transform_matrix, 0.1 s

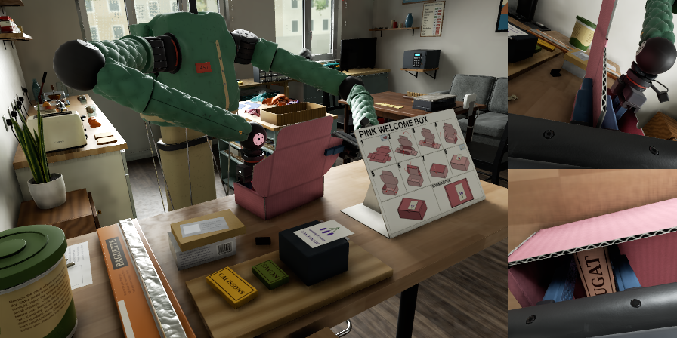R 621 -207 20, 0 0 -100, 10 99 0, 39. L 780 -42 169, -11 -99 0, -97 10 24, 2. Base. Camera 1420 -914 526, -70 62 -36, 68 73 -5
right matrix: -0.994 0.105 -0.001 0.621 0.105 0.994 -0.002 -0.207 0.001 -0.002 -1.000 0.020; gripper: 0.039
left matrix: 0.238 -0.965 -0.108 0.780 -0.027 0.105 -0.994 -0.042 0.971 0.239 -0.001 0.169; gripper: 0.002
base: 0.000 0.000 0.000

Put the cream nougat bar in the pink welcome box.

right matrix: -0.994 0.109 0.000 0.621 0.109 0.994 -0.001 -0.207 0.000 -0.001 -1.000 0.022; gripper: 0.037
left matrix: 0.238 -0.965 -0.109 0.780 -0.027 0.106 -0.994 -0.042 0.971 0.240 -0.001 0.169; gripper: 0.000
base: 0.000 0.000 -0.001
